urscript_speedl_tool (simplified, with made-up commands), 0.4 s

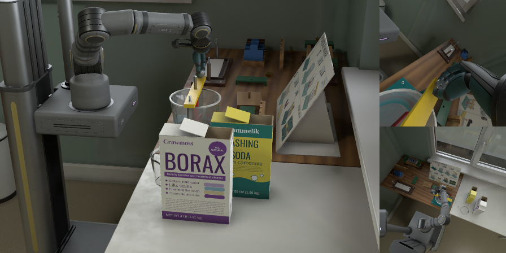R 23 644 1800, 0 100 -1, 12 1 99, 21, tips 14 24 104, 18 56 105, 3 58 105. Base. Camera 821, -1 42 91, 100 1 0

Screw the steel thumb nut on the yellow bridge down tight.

speedl(in_tool([-0.002, 0.003, -0.003, 0.02, 0.01, 1.96]), a=5)
rq_move(237)
set_thumb([0.000, 0.000, 0.000])
set_index([0.000, 0.000, 0.000])
set_middle([0.000, -0.003, -0.001])
set_base([0.000, 0.000, 0.000])
